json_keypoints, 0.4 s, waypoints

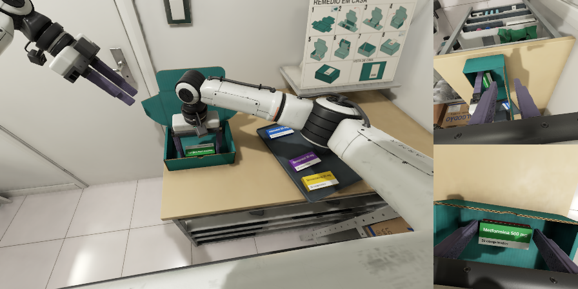R 489 1 873, 0 0 -100, 0 100 0, 117. L 597 189 1051, -1 -55 -84, 100 0 -1, 36. Base. Head -8 52. Camera 144 -10 1352, 61 -9 -79, -14 -99 0
{"right": {"points": [489.6, 0.7, 993.5, 489.3, -67.4, 873.4, 489.0, 69.2, 873.6]}, "left": {"points": [598.6, 254.8, 1151.3, 625.3, 189.2, 1050.5, 569.7, 189.4, 1051.0]}, "base": [0.0, 0.0, 0.000], "head": [-0.139, 0.909]}

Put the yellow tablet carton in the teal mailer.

{"right": {"points": [489.2, 0.9, 1006.4, 489.5, -67.5, 886.5, 488.7, 69.2, 886.4]}, "left": {"points": [598.4, 253.9, 1151.9, 625.3, 189.6, 1050.4, 569.7, 189.1, 1051.1]}, "base": [-0.4, 0.0, 0.000], "head": [-0.142, 0.908]}
